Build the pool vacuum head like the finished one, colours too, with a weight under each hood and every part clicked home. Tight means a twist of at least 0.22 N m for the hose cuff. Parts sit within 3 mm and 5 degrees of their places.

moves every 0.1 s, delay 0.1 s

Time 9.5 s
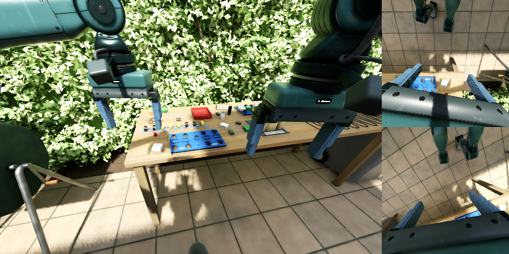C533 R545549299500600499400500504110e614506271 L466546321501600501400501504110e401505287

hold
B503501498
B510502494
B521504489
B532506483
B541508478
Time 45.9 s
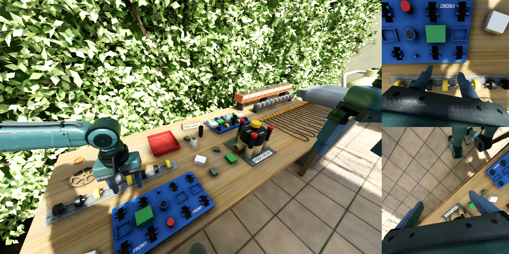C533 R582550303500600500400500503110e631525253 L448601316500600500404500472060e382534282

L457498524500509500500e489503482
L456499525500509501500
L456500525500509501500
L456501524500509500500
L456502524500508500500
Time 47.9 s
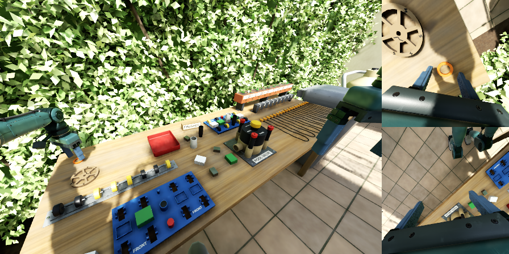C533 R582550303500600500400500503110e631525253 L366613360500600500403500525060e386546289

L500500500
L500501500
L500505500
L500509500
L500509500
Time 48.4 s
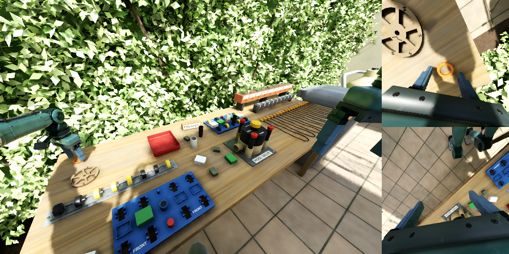C533 R582550303500600500400500503110e631525253 L367614361500600500403500525060e386547290

L500507500
L500504500
L500503500
L500502500
hold
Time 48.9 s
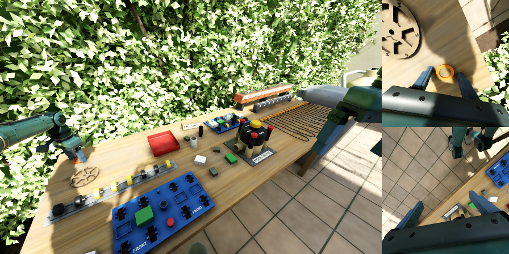C533 R582550303500600500400500503110e631525253 L366617361500600500403500525060e387548290

hold
L500500500500499500460
L500500500500499500460
L500500500500500500460
L500500500500501500460
L500500500500500500490
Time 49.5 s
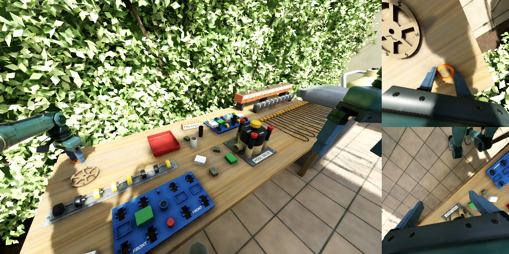C533 R582550303500600500400500503110e631525253 L366617361500600500403500524041e387548290

L500500500500500500490
L500500500500500500490
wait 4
L500492500e498492498
L501482499
L506473498
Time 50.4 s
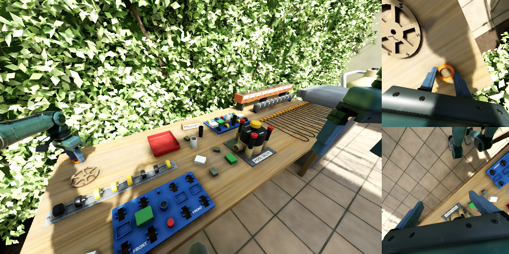C533 R582551303500600500400500503110e631525253 L367615361500600500403500525040e387548290

L512470494
L524475488
L536485482
L543492479e487490479
L547494478500500500500
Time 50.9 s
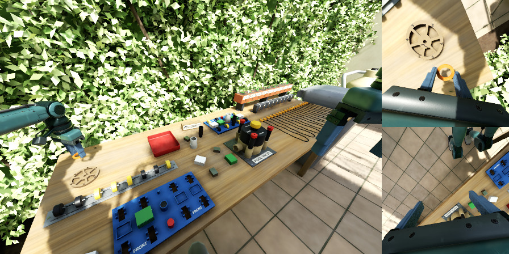C533 R582551303500600500400500503110e631525253 L379604355500600500403500525040e380541281

L548494477
L547495477
L547496477
L548497477
L548498478
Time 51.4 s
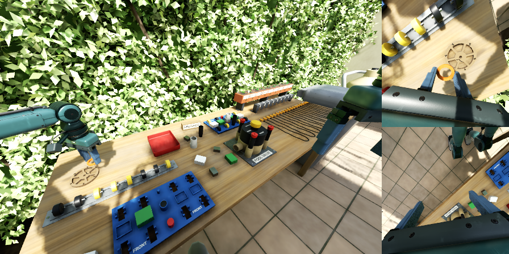C533 R582550303500600500400500503110e631525253 L405600342499600501403499525040e376538274

L547499478e504495506
L547500477e507492510
L547500477
L547501478
L548502478
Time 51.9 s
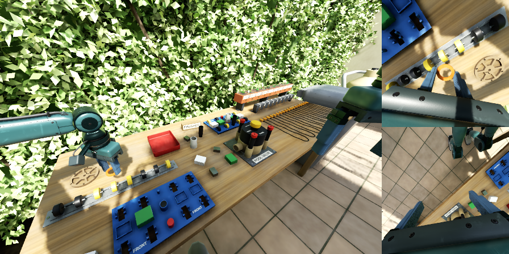C533 R582551303500600500400500503110e631525253 L431600330500600501403499525040e378536277

L548503477
L547504477e520492524
L548504477e524489526
L547504478
L547505478
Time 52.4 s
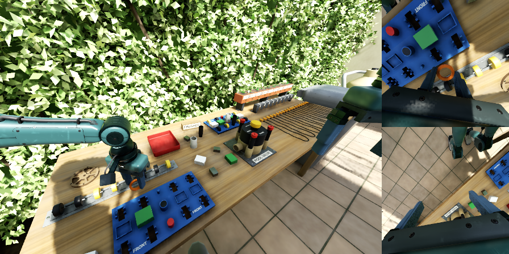C533 R582550303500600500400500503110e631525253 L457602317500600500403499525040e388532289

L546507478
L539509481
L531510485
L518508491
L507505497
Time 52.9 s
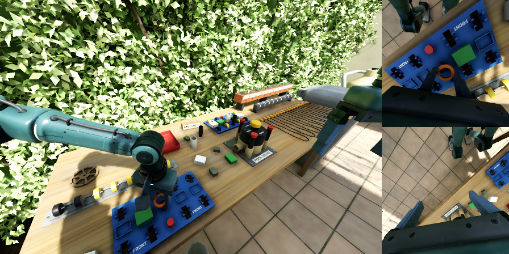C533 R582550303500600500400500503110e631525253 L478606307500600500403500525040e405531304

L501503499
L500501500
hold
hold
L500504501
L501507501
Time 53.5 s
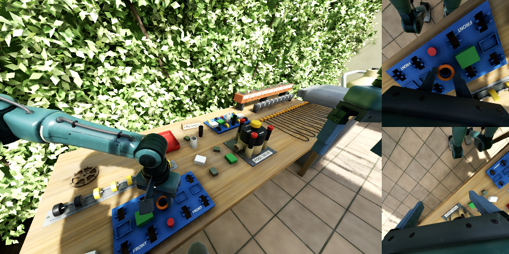C533 R582550303500600500400500503110e631525253 L479607307500600500403500525040e407532305

L501506500e504501502
L500504500e503499501
hold
hold
hold
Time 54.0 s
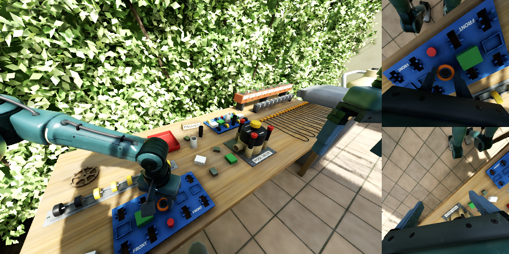C533 R582551303500600500400500503110e631525253 L479610307500600500403500525040e408533305

L500505500
L500510500
L500510500
L500507500
L500504500
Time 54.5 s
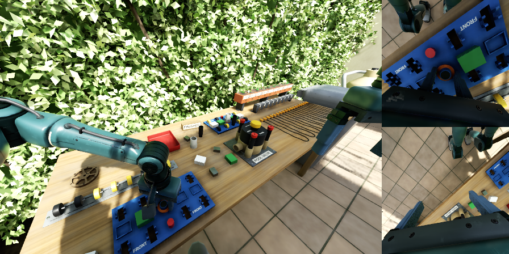C533 R582551303500600500400500503110e631525253 L479613307500600500403500525040e409535306

hold
hold
L500500500500500500510
L500500500500500500508
hold
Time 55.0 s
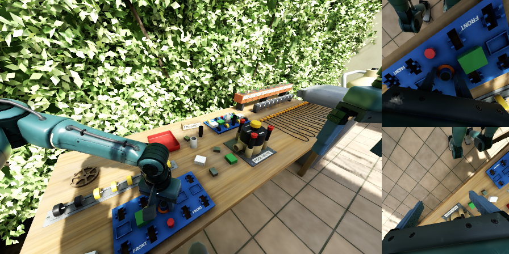C533 R582551303500600500400500503110e631525253 L479614307500600500403500525045e409535306

hold
hold
L500497500
L500493500
L500483500
L500473500
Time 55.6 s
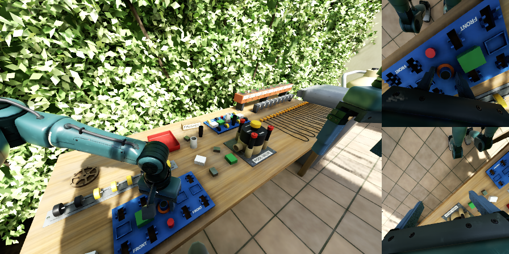C533 R582551303500600500400500503110e631525253 L479612307500600500403500525048e408534306

L500467500
L500466500e497481493
L500479500e498486495
hold
hold
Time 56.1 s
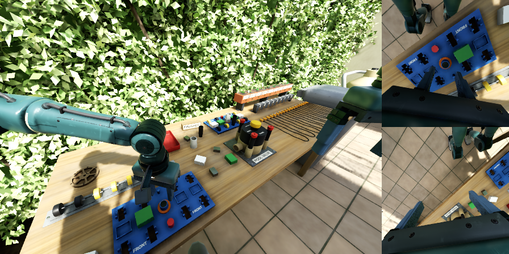C533 R582550303500600500400500503110e631525253 L479598307500600500403500525048e406526303

hold
B500500501
B500498507
B501495519
B502491532
B503487545
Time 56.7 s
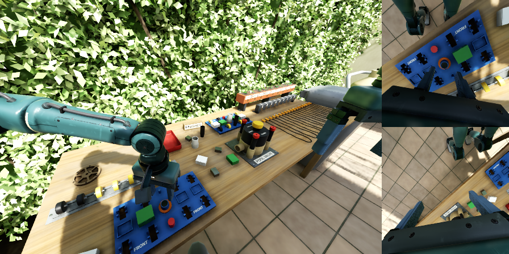C533 R582550303500600500400500503110e631525253 L479598307500600500403500525048e407526303

B504484556
B504482563
B505480570
B505479573
B505479575
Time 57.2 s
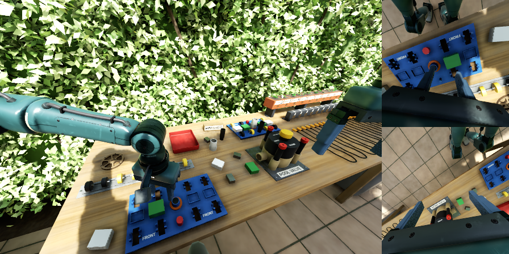C533 R582550303500600500400500503110e631525253 L479598307500600500403500525048e407526303

B505480574
B505481569
B504482563
B503485554
B503488543
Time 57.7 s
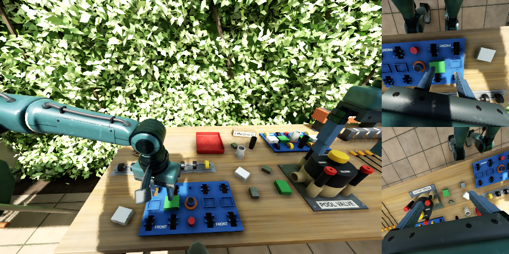C533 R582550303500600499400500503110e631525253 L479598307500600500403500525048e406526303

L500500500 B502492531
B501495517
hold
hold
hold
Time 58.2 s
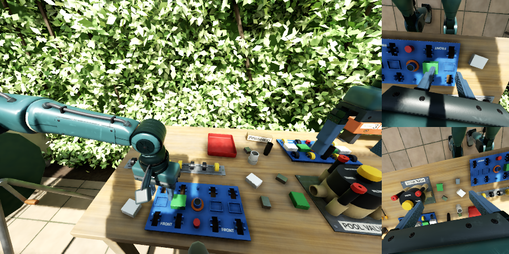C533 R582550303500600500400500503110e631525253 L479598307500600500403500525048e407526303

hold
hold
R501504502500501500500 L496497500
R501510504500503500460 L489494500
R502521510500508500460 L477489501
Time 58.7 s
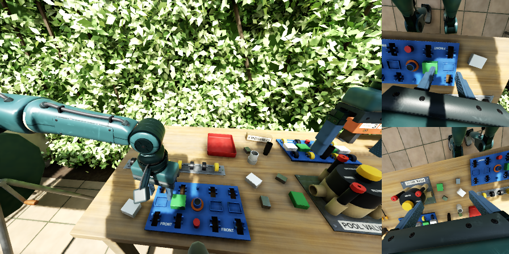C533 R582552303500600500400500505110e631525253 L478597307500600500403500525048e406526302

R504531517500512500460 L465484502
R506538522500515500460 L458480503
R507543524500517500463 L455479503
R507546525500517500500e499507508 L453478502
R506546525501517500500e498505510 L453478502e468505459
